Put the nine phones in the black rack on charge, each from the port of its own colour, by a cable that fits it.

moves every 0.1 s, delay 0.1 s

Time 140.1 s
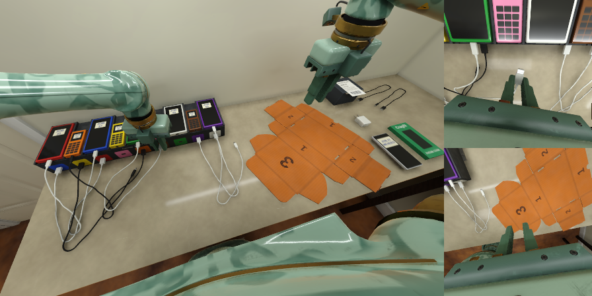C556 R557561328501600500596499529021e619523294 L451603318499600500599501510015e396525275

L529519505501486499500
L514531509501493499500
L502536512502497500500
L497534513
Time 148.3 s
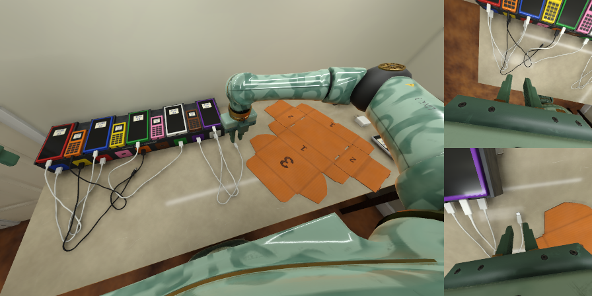C556 R513615338500600500593500538021e582548320 L399561281500600500596500528025e367515218

R503520499
R502517499
R501512499
R500508499
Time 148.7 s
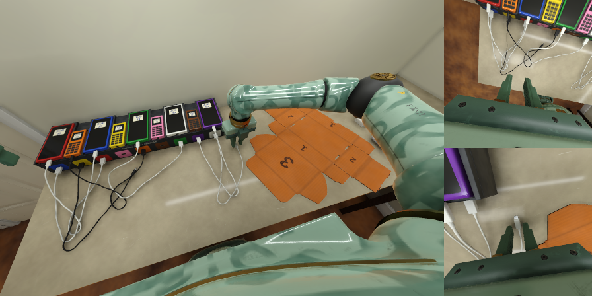C556 R514623338500600500593500537021e582552319 L399561281500600500596500528025e367515218

R500503500
R500501500
hold
hold
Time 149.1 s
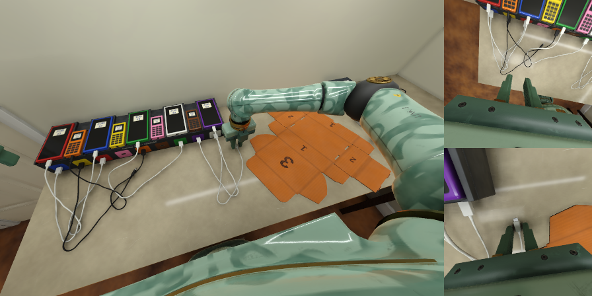C556 R514625338500600500593500537021e582553319 L399561281500600500596500528025e367515218

R500500500500500500489
R500501500
R500505499
R501508499
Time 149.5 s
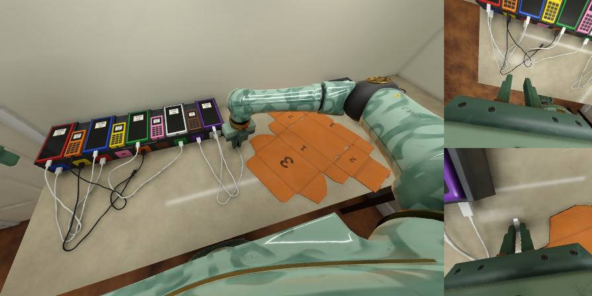C556 R514626338500600500593500537011e582554319 L399561282500600500596500528025e367515218

R501509499
hold
hold
R500506500500500500494
R500505500500500500494
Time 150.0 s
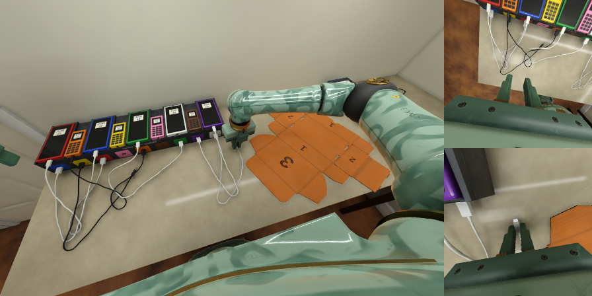C556 R514626338500600500593500537012e582554319 L399561282500600500596500528025e367516218

R500505500500500500494
hold
R500501500
R499495500
R497484501
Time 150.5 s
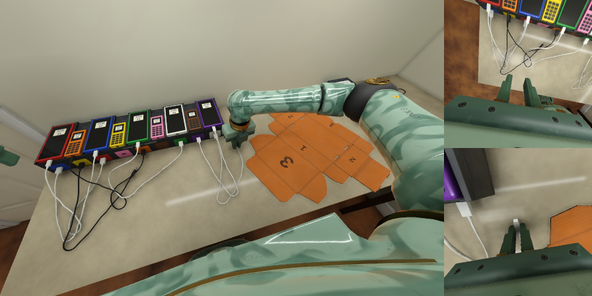C556 R514626338500600500593500537011e582554319 L399561282500600500596500528025e367515218

R496472501
R495465502
R494464502
R488466499500501499500
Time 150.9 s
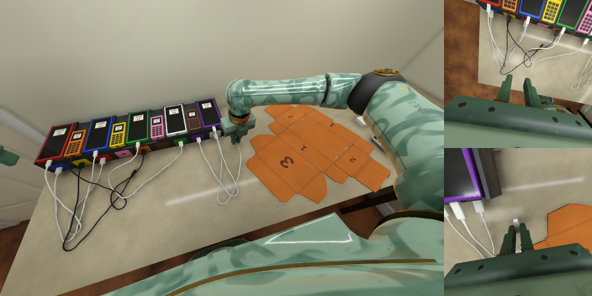C556 R513617339500600500593500537011e582549320 L399561281500600500596500528025e367515218

R479470494
R468476488500502500500
R457482483499502500500
R449488480500503500500
